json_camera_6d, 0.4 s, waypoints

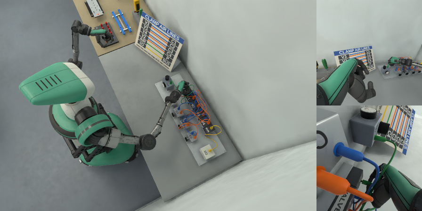R 231 -130 1484, 89 -1 46, -19 -92 35, 1, tips 17 35 106, 18 56 108, 7 45 62, -10 44 55, -22 43 50. L -323 -397 1340, 48 74 47, -84 54 0, 12, tips 17 -28 106, 17 -67 108, 7 -44 74, -10 -40 66, -21 -39 59. Base. Camera 1425, 0 -37 -93
{"right": {"position": [0.231, -0.130, 1.484], "rotation": [-0.421, 0.394, 0.817, -0.186, -0.919, 0.347], "gripper": 0.001, "thumb": [0.017, 0.035, 0.106], "index": [0.018, 0.056, 0.108], "middle": [0.007, 0.045, 0.062], "ring": [-0.010, 0.044, 0.055], "little": [-0.022, 0.043, 0.050]}, "left": {"position": [-0.323, -0.397, 1.340], "rotation": [0.254, 0.393, -0.884, -0.839, 0.543, 0.001], "gripper": 0.012, "thumb": [0.017, -0.028, 0.106], "index": [0.017, -0.067, 0.108], "middle": [0.007, -0.044, 0.074], "ring": [-0.010, -0.040, 0.066], "little": [-0.021, -0.039, 0.059]}, "base": [0.000, 0.000, 0.000]}

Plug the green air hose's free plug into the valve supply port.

{"right": {"position": [0.231, -0.127, 1.494], "rotation": [-0.422, 0.395, 0.816, -0.186, -0.919, 0.348], "gripper": 0.000, "thumb": [0.020, 0.052, 0.096], "index": [0.022, 0.039, 0.098], "middle": [0.007, 0.044, 0.062], "ring": [-0.010, 0.043, 0.056], "little": [-0.022, 0.042, 0.051]}, "left": {"position": [-0.322, -0.398, 1.340], "rotation": [0.254, 0.392, -0.884, -0.839, 0.543, 0.000], "gripper": 0.012, "thumb": [0.017, -0.028, 0.106], "index": [0.017, -0.066, 0.108], "middle": [0.007, -0.044, 0.074], "ring": [-0.010, -0.040, 0.065], "little": [-0.021, -0.040, 0.060]}, "base": [0.000, 0.000, 0.000]}
